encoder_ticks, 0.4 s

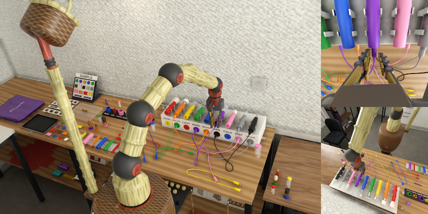R joints 13 32 27 70 1 51 -16, 699 -155 141, 0 1 -100, 4 -100 -1, 23. Torso joints 246. Base. Camera -702 -671 1319, 70 44 -57, 46 -88 -11
2199,2413,2351,2843,2054,2628,1871,23,246,0,0,2048

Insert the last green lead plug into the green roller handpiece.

2193,2367,2361,2885,2052,2628,1894,23,246,0,0,2048
